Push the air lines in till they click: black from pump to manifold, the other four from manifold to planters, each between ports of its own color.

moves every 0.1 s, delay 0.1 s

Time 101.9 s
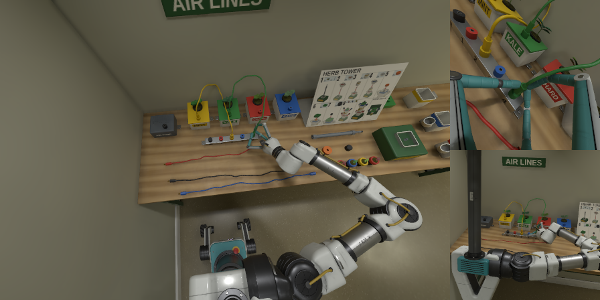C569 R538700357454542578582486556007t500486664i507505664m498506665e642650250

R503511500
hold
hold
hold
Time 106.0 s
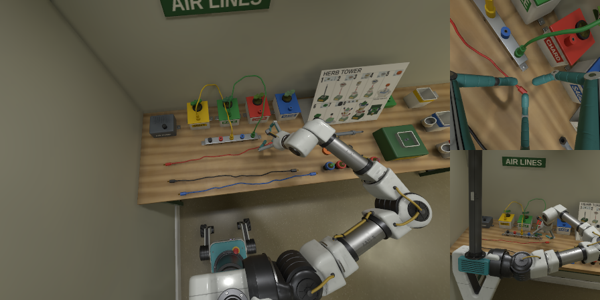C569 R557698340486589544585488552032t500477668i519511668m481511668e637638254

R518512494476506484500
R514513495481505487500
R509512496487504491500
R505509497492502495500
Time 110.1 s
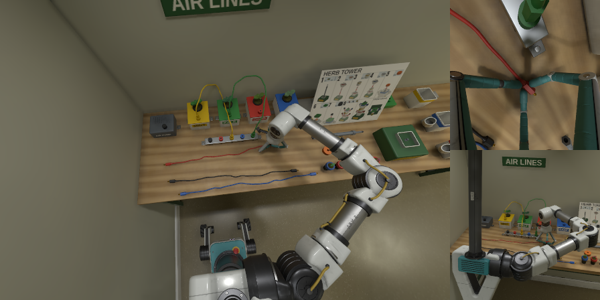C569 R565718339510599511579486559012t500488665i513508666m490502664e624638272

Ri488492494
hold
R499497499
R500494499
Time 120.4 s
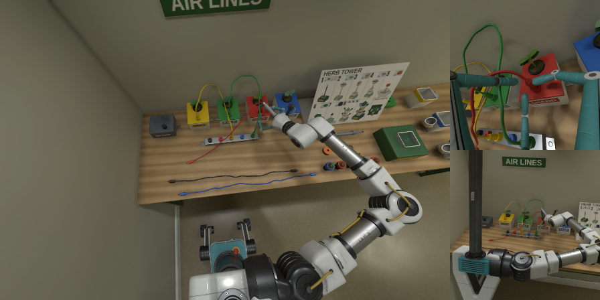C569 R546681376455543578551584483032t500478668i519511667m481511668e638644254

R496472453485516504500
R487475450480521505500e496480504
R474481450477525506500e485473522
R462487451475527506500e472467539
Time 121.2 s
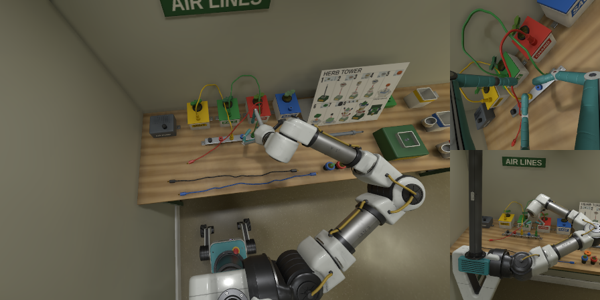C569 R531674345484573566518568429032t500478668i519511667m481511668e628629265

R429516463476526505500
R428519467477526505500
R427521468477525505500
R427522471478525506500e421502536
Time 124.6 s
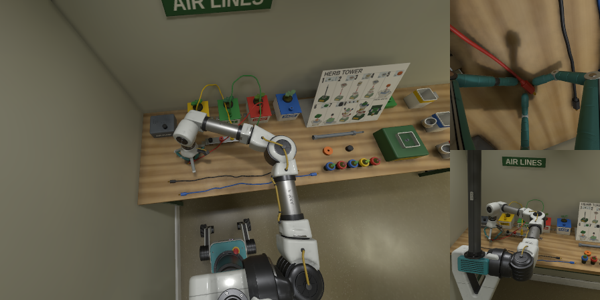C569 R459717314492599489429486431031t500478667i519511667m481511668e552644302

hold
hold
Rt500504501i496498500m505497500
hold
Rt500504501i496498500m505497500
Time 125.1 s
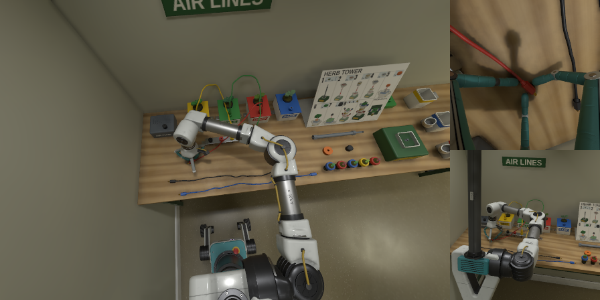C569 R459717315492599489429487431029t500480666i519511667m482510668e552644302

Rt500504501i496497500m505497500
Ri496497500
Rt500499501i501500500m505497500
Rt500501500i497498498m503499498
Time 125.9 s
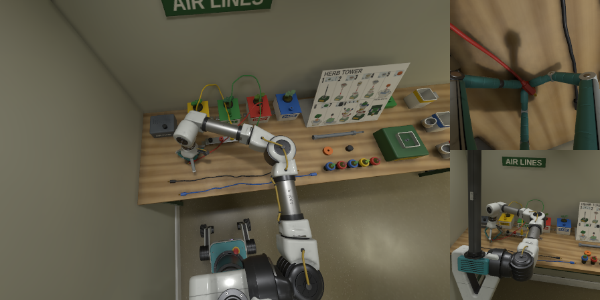C569 R459718314492599489429486431013t500487665i514508667m490504666e552644302

Ri489493494m508500497
Rt500504499i490492494m508502497
Ri490491494
R500498499
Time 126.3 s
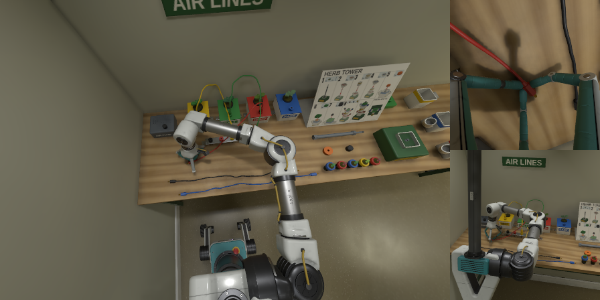C569 R459718314492599489429486431010t500490665i513509666m492501665e552644302

R500496499t500506497i488492494m509498496
R500490499
R499483499
R499471500501499499500
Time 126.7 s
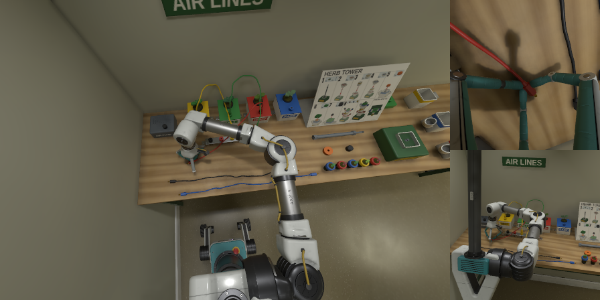C569 R459717314492599489429486431009t500490664i513509667m492500665e552644302

R500458500501498498500
R501443500504496497500
R502431500507494494500
R504423501511490491500e483444487
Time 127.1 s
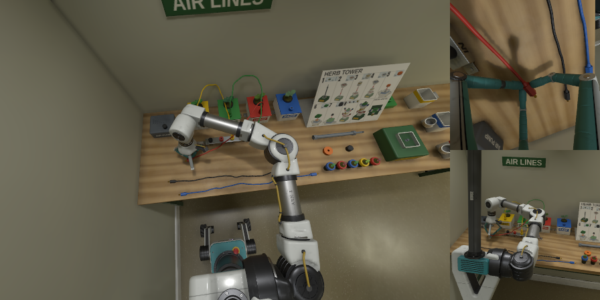C569 R459707314493599489430488430009t500491664i513510667m492499665e551637301

R505419502514487487500e476439482
R507420502518485484500
R509423503520483482500e476435471
R512427505521482481500e480431464
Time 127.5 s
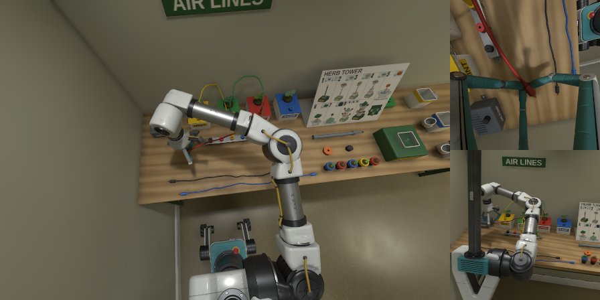C569 R462679317506600505440508420009t500491664i512510667m492499665e544618296

R514433506522481481500e485431459
R516440508522481481500e491441461
R517448509522481480500
R519457510522481480500
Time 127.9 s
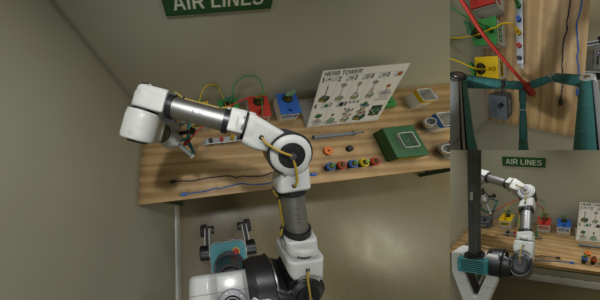C569 R468656321523592532463539415009t500491664i512510667m492499665e540594283

R519466510523481480500
R520474512523480481500
R521481512522480481500
R523491514521481481500e519489492
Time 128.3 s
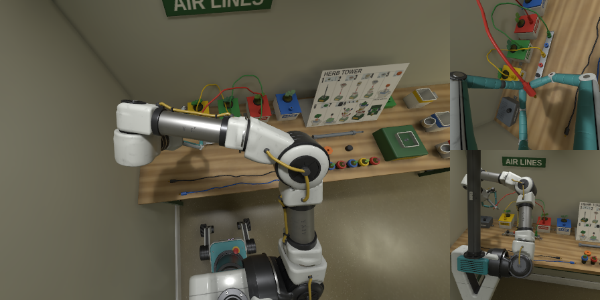C569 R475643327531574560493565424009t500491664i512510667m492499665e541583275

R524503516520483483500
R526517519517486486500
R529531522513489489500
R529545524508493492500
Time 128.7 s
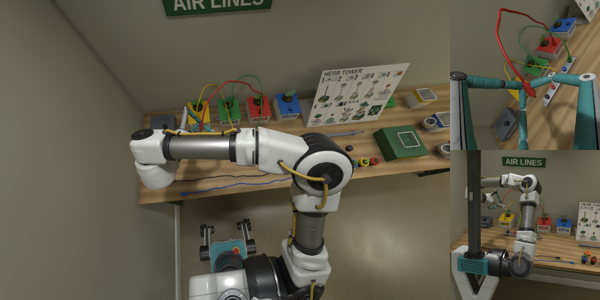C569 R482640333530553579519578440009t500491664i512510667m492499665e548580272

R528559525504496496500
R524567525
R521571522e502533528
R516569519e495534526
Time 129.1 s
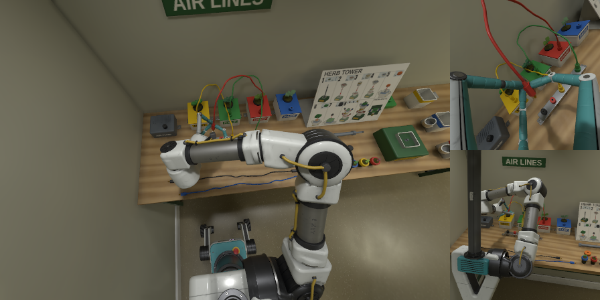C569 R493658343527543586530581450009t500491664i512510667m492499665e553586279

R511564515i489490494m509501496e492532523
R508556512
R505547510
R504537508
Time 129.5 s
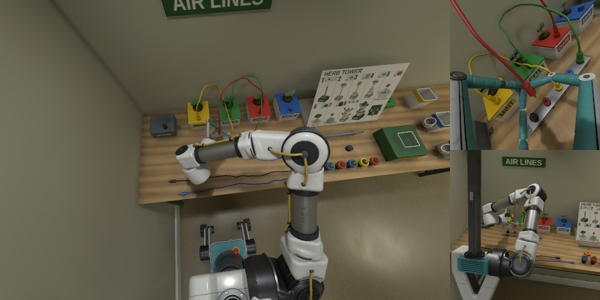C569 R497678349527543586530581450009t500491664i513510667m492499665e550596286

R503529506
R501522504
R501516502
R500509501
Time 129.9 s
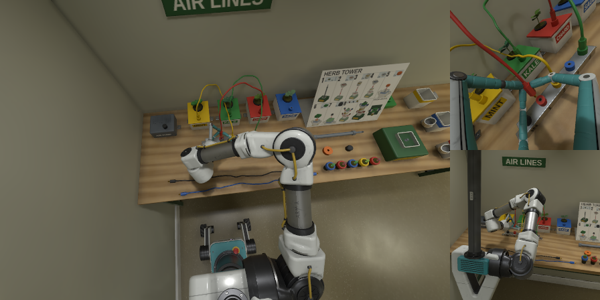C569 R499692352527543586530581450009t500491664i513510667m492499665e548604291

hold
hold
hold
R499503499
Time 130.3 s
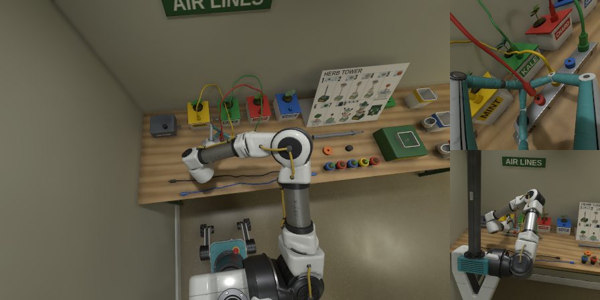C569 R499694353527543586530581450009t500491664i513510667m492499665e548605291

R500507500
R500508500
R500507500
R499505499
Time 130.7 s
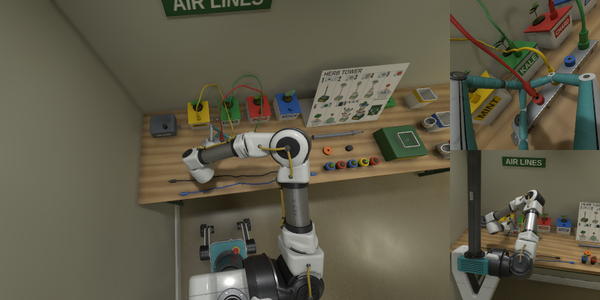C569 R499697353527543586530581450009t500491664i513510667m492499665e548607292

R499504499
R499503498
R499504498
R498503497
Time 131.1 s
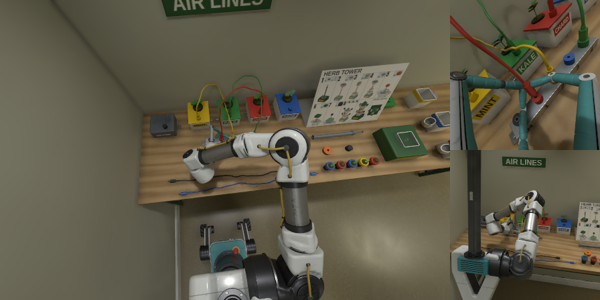C569 R499698353527543586530581450009t500491664i513510667m493499665e547608293

R497501495
R497501494
R496501493i488489493
hold
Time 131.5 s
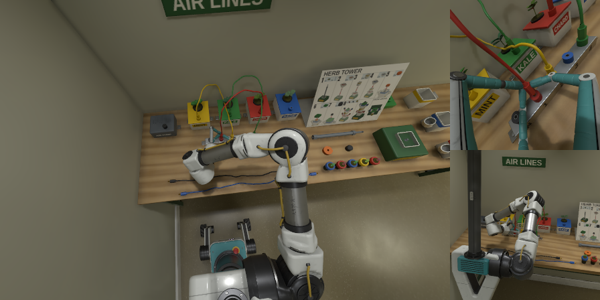C569 R499699352526543586530581450009t500491664i513509667m493499665e547608293

R498501496501500500500
hold
hold
hold
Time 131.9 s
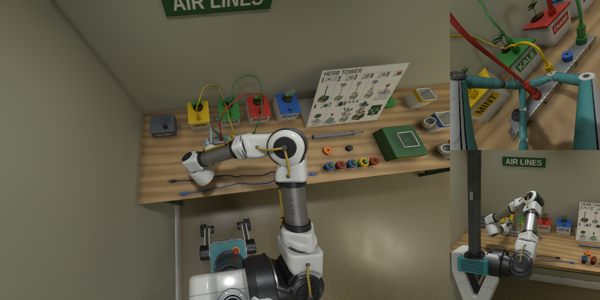C569 R498699351526543587530582451009t500491664i514509668m493499665e546608293

hold
hold
hold
Rt500507497i484489489m511501495
R499502498t500514491i476485482m519496488e496501500
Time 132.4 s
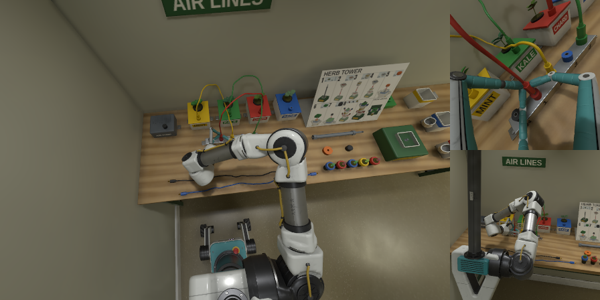C569 R498699351526543587530582451009t500491664i514509668m493499665e546608293

R499503498t500518489i472482478m523494485
R499504498t500517489
R499505499i472482478
R499505499t500516490m522496486
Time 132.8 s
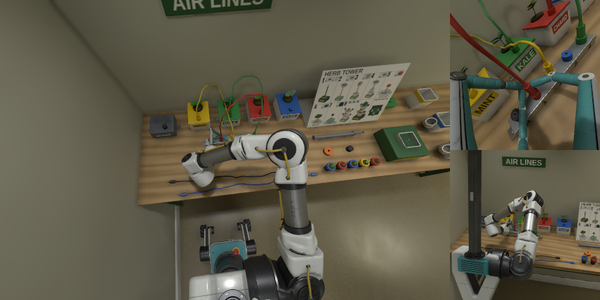C569 R499698350526542587530582451007t500492663i513509667m494497664e545607292

R499506499
hold
hold
hold
hold
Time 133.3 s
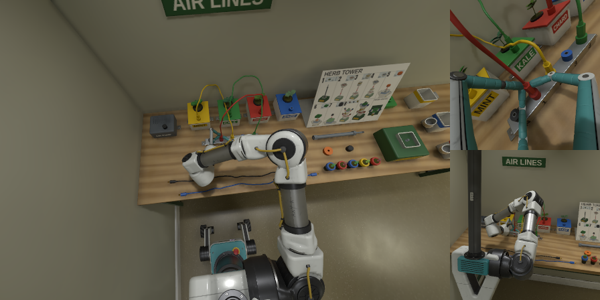C569 R499699351526542587530582451007t500492663i513509667m494497664e545608292

hold
R498505498
R498506498i472482477m522497487
R498508498
R498509498
R498510498
R498511498
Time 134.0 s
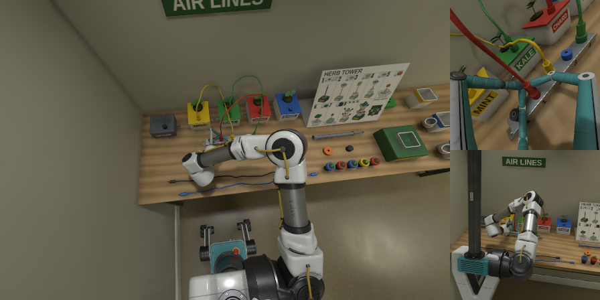C569 R498700351526542587530582451008t500491663i514508667m495497664e545608293

R498509497t500516491m521494485
R498510498t500518488i472484480
hold
hold
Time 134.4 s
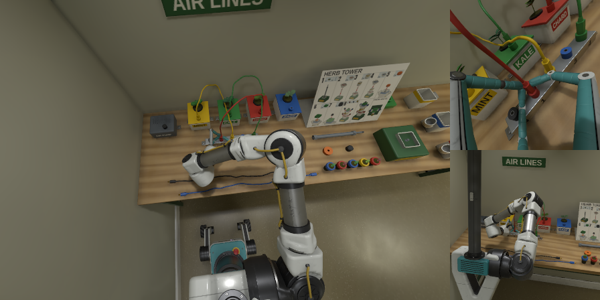C569 R498701351526542587530582451008t500491663i514507667m495496664e544609293

hold
R499506498
R499505498
R499503498
R499500499
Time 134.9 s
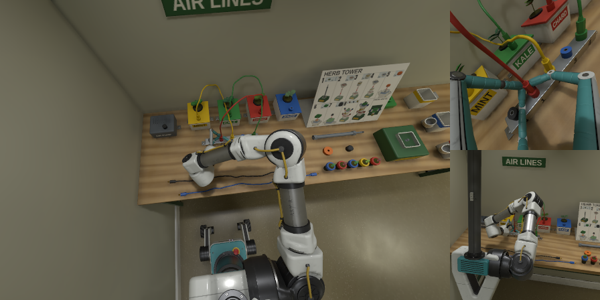C569 R498701351526543586530581450008t500491663i515506666m495496663e545609293

R499499499
R499498498
hold
hold
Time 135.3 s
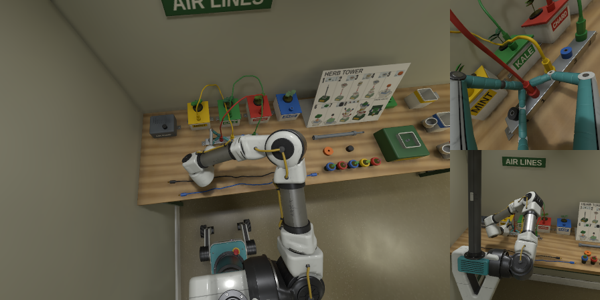C569 R498701350527543586531581450008t500491663i515507667m495497663e545609292

R499499498
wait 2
Rt500509495i484491492m511497494
Rt500499500i499499501m501500500
Ri500500501m499500500
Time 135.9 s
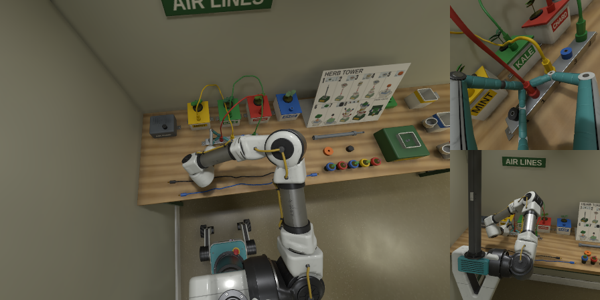C569 R499700350527543587531581451008t500491663i514508667m495497664e545609292

Rt500499500i501500500m499501500
Rt500499499i501500499m499501499
Rt500498499i501501499m498501499
Rt500490501i506504499m488509501
Rt500487504i507505500m484514503
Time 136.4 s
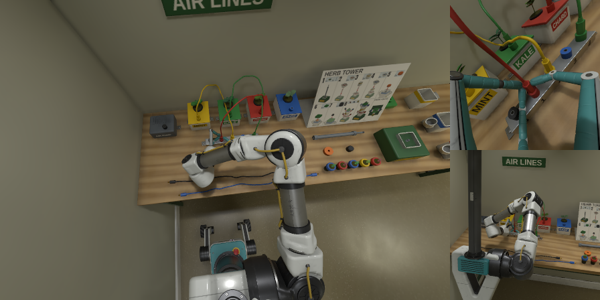C569 R498701350526543587530582451013t500488663i517509668m493498664e545609292

Rt500491504i504503500m482517504
Rt500499502i499500500m483516505
R497502498t500502501i497498500m484516505
R496502495m484516506
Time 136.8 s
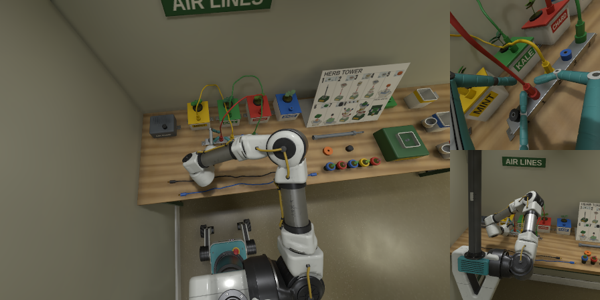C569 R499699351526543587529582451030t500476667i522513667m486505663e546608293

R494499489500500498500m484516506
R491496483499500498500i499500500m484516506
R486492475495499500500m486515506
R479489469490499502500m491511504
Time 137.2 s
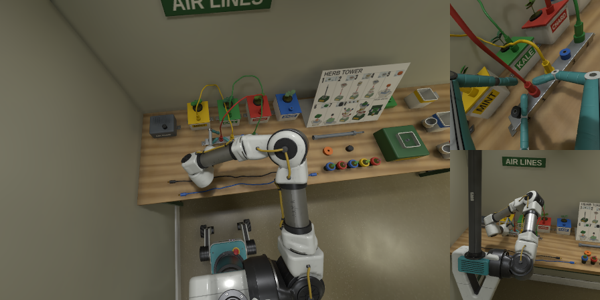C569 R497698348526544586529581449034t500478667i520511667m477513667e545607292

R471485462484498505500m507493499e506489496
R463488457479497508500m511489497e508493497
R456491455475497509500m510490497
R451495454474496510500m505495498
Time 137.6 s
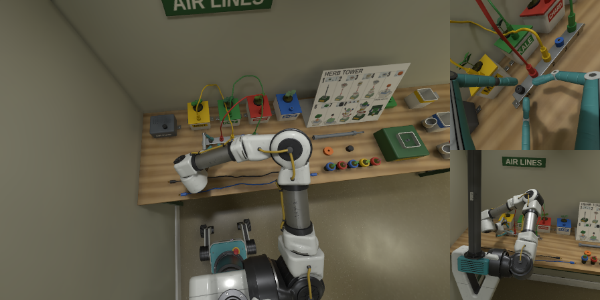C569 R489696336522558578527574438036t500478667i519511667m475516669e547604291

R447496454474496509500
R445498454475496509500
R445499455476496509500
R445501456476497510500
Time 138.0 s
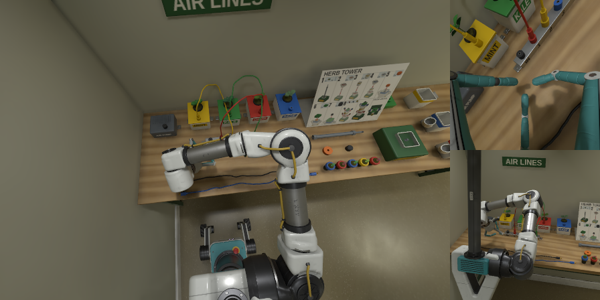C569 R474697322513578561523558422032t500478667i519511667m480512667e545608292

R446503457476497510500e482526508
R447505459475496510500e482529508
R451508462476496509500
R456509466477496509500
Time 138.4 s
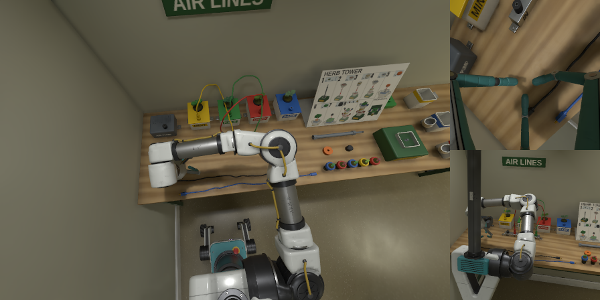C569 R453699304500594534521533408032t500478667i519511667m480511667e539615294

R464512472479497508500
R472512478483498507500
R480511484488498505500
R487509489493499503500
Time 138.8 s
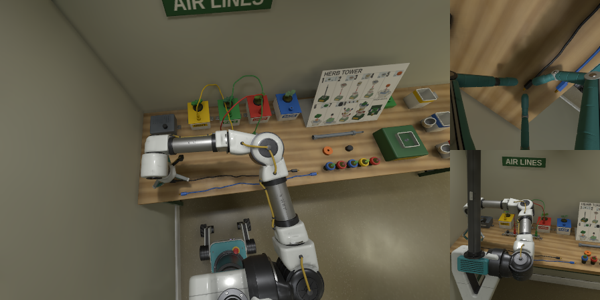C569 R440703293491599510522511403032t500478667i519511667m480511667e534626297

R492507494
R497504497499500501500
hold
hold
